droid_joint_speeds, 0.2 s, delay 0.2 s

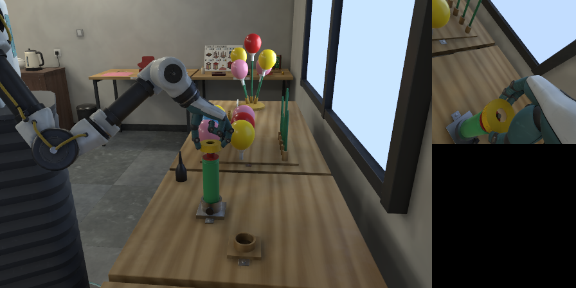R joints 19 18 107 14 -89 10, 515 -325 215, 0 0 -100, 100 -10 0, 51, tips 15 14 124, 24 80 126, 6 79 125, -10 43 56, -22 42 51. Torso joints 427. Base. Camera 176 -1103 524, 39 85 -35, 91 -42 -2

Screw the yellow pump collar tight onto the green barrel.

[-0.04, -0.01, -0.03, -0.01, 0.07, -0.01, 0.63, 0.000, 0.000, 0.000, 0.000, 0.000, 0.000, 0.000, 0.000, 0.000, 0.000, 0.000, 0.000, 0.000, 0.000, 0.000, 0.000, 0.000, 0.000, 0.00]
